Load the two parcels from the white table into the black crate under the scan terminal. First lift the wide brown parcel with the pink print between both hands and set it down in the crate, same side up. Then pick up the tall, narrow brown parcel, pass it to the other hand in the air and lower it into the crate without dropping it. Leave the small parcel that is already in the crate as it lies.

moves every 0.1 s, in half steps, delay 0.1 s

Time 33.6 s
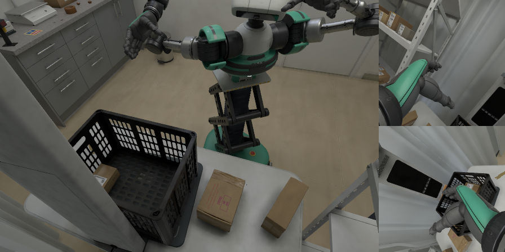C547 R459579414532518407409535476096t515488623i521606624m504606625r487607622l472604602e450628516 L576556406428518433440534573096t515512623i521394624m504394625r487393622l472396602e671594464

hold
R503500494502500500500 L500506498
R507498483504500499500e487488478 L499516496502502500500
R516496462510500498500e476466456 L495538491508504503500
R528494437517500494500e469442435 L491560482512506504500
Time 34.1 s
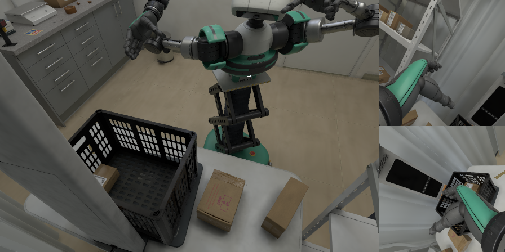C547 R460579411532521407410537477096t515488623i521606624m504606625r487607622l472604602e448625512 L575560405427519434441532574096t515512623i521394624m504394625r487393622l472396602e671596464

R541498417523502493500e469422412 L487580476513508506500
R551506403529502492500 L488598472515510506500
R555516401529502492500 L488604470517510507500
R556528409529500492500 L486602472517510507500
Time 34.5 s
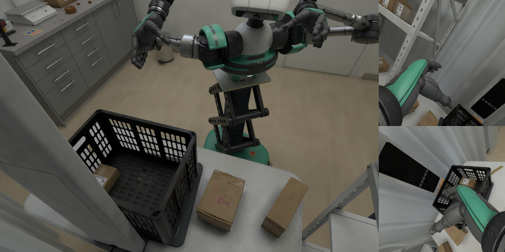C547 R468580395532535412411544485096t515488623i521606624m504606625r487607622l472604602e444613497 L573576401423521440444523580096t515512623i521394624m504394625r487393622l472396602e673602462

R556536421527500492500 L485594476515510506500
R552544435526500492500e508488396 L487586478516508504500
R549550445524502491500e516460450 L489582478516508504500
R554558451523500493500e524428491 L487588478515508506500
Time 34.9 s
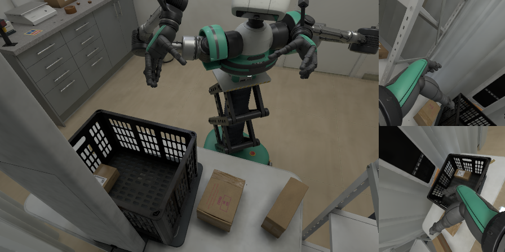C547 R479589380534550420414550495096t515488623i521606624m504606625r487607622l472604602e443607471 L570595396419525447448511585096t515512623i521394624m504394625r487393622l472396602e674613460

R563568455525500494500e529420492 L487598476515510506500
R568580454527500494500e534428475 L486606474517510507500
R568586452527500492500e536438461 L486610470519510507500
R568588452527498492500 L483610467519510507500
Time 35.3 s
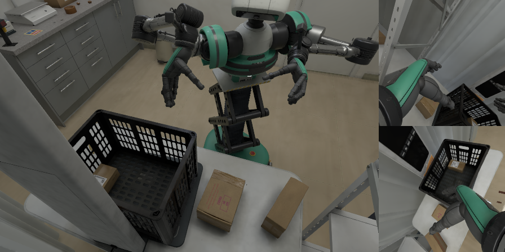C547 R492604371535562430416554506096t515488623i521606624m504606625r487607622l472604602e449593468 L567616391414526456454499589096t515512623i521394624m504394625r487393622l472396602e674623459

R567588456527498492500 L482610469517510507500
R565590457527500492500 L484610471517510507500e492546499
R561592457527500492500 L486610472519510507500
R557596458526500492500 L486608470519510507500
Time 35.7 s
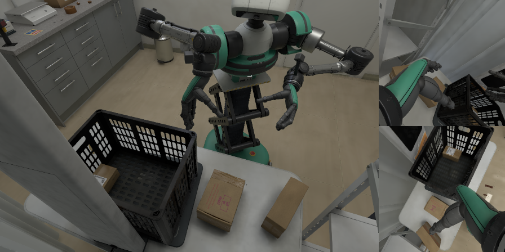C547 R506625362539574445420556519096t515488623i521606624m504606625r487607622l472604602e462581453 L563642384409527467462484591096t515512623i521394624m504394625r487393622l472396602e672636459

R549600459521498493500 L484608469517510507500
R538606463519498495500 L482610469517510507500
R527608468515500494500e532520438 L482610469517510507500
R518612472513500496500e522530445 L481608467517510507500
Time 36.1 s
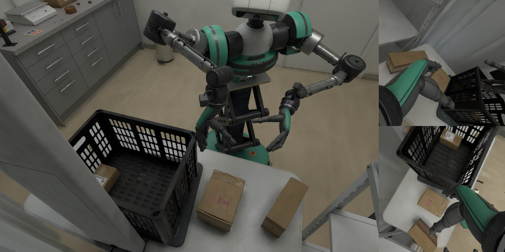C547 R514644355541579455422556526096t515488623i521606624m504606625r487607622l472604602e469580443 L560661379406525476469472591096t515512623i521394624m504394625r487393622l472396602e669644458

R508614477509500497500e518534450 L477606462516508504500
R497618479506498499500 L472602455514506504500
R491616482 L467598449510504503500
R486608488 L465588448508504501500
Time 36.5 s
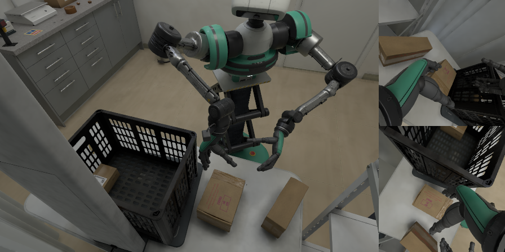C547 R515668351543581460423556530096t515488623i521606624m504606625r487607622l472604602e473587432 L555683371404523485476462589096t515512623i521394624m504394625r487393622l472396602e661649454

R483594491 L467572451
R485572494 L474548460
R490548497 L480532473
R496524497 L490514484
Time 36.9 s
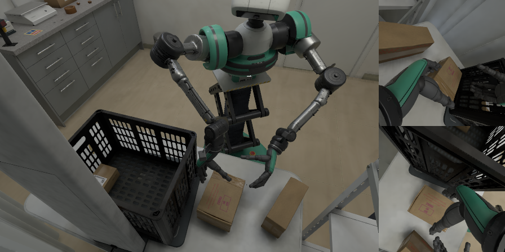C547 R512686349543581460422556530096t515488623i521606624m504606625r487607622l472604602e475594426 L548697361404523487478459589096t515512623i521394624m504394625r487393622l472396602e646652447

R500508500
hold
L500498500
hold
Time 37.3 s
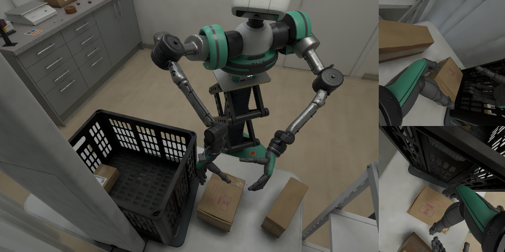C547 R512688349543581460422556530096t515488623i521606624m504606625r487607622l472604602e475595425 L548698361404524486477459589096t515512623i521394624m504394625r487393622l472396602e645652447

hold
R498510502 L495506495
R496524501500500498500 L490514488
R491546503 L483528475502500500500
R489564504498500498500 L477540466
R487574504499500496500 L474548460
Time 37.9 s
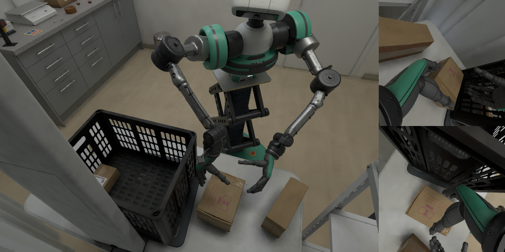C547 R511694349543581460423556530096t515488623i521606624m504606625r487607622l472604602e476598424 L546702357404523487478459588096t515512623i521394624m504394625r487393622l472396602e636651444

R487574504499500496500 L474548460
R498560502 L472534470e410504495
R509542497498500500500 L470522485
R520520491498500500500 L474514500
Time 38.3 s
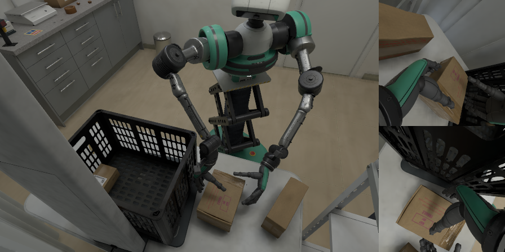C547 R509707350545579459424558529096t515488623i521606624m504606625r487607622l472604602e476603421 L541710351404523487479459589096t515512623i521394624m504394625r487393622l472396602e621650441

R524506489 L475502506
R524500489 L476500511
R524498489 L474500514
R520498491i500497501m500496501 L476500515m500503501
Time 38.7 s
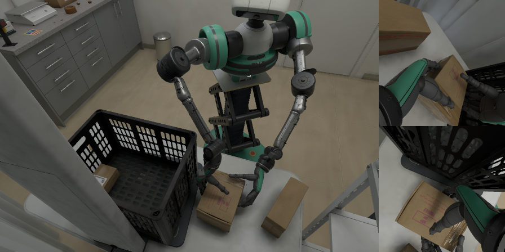C547 R513710348544580459423557529096t515488623i521609623m504611624r488609621l472604602e481605418 L537711350404524485476460588096t515512623i521392623m504390624r488391621l472396602e616652443

Ri500495502m500493502r500496501 Li500503501m499505502r500503501
Ri499493503m500491502r500495502 Li499505502m499507502
Ri499491503m499490503r500494502 L482500513501506504500m499508503r500505502
Ri499490504m499489503r500493502 L482500513i499506503m499510503
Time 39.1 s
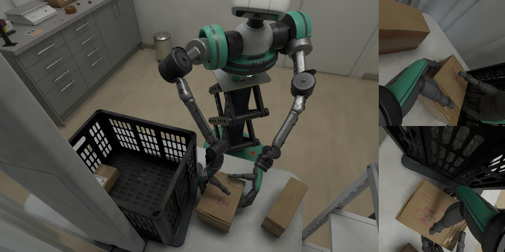C547 R514710348543581459423556530096t515488623i522611622m505612623r488611620l472604602e481605418 L536711350405525484475460588096t515512623i522391623m505388624r488390620l472396602e617653443

R513494496i499490504m499488503r500492502 L482496515i499507503m499510503r499506502
R512484498i499489504m499487503 L479486519m499511503r499506502
R514466500497498493500i499489504m499487503r500492502 L479468521i499507503m499511503r499506502
R516436502i500489504m500487503r500493502 L478438527501506506500i500508503m500512503r500507502
